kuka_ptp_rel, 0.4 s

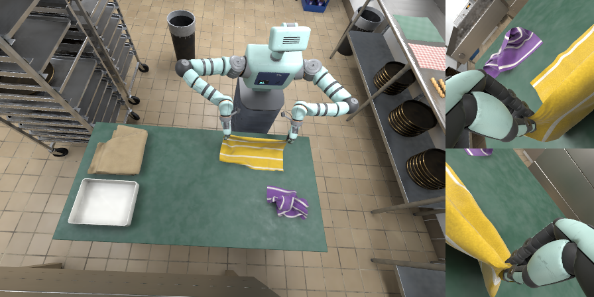R joints 90 96 -83 136 75 -67 92, 459 -274 122, 0 0 -100, 100 3 0, 0, tips 12 32 105, 18 43 106, 4 42 106. L joints 87 56 -69 128 85 -106 121, 479 92 122, 0 -1 -100, -100 5 0, 0, tips 13 -32 105, 18 -43 106, 5 -42 105. Torso joints 185. Base. Camera 1022 -376 1147, -43 7 -90, 2 100 7

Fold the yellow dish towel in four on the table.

R: PTP_REL {A1 -1.33, A2 0.55, A3 -0.37, A4 1.92, A5 -2.44, A6 0.06, A7 1.96}
L: PTP_REL {A1 -0.59, A2 -0.08, A3 -0.81, A4 1.65, A5 -0.82, A6 -0.67, A7 1.94}
L: GRIP(0.2)
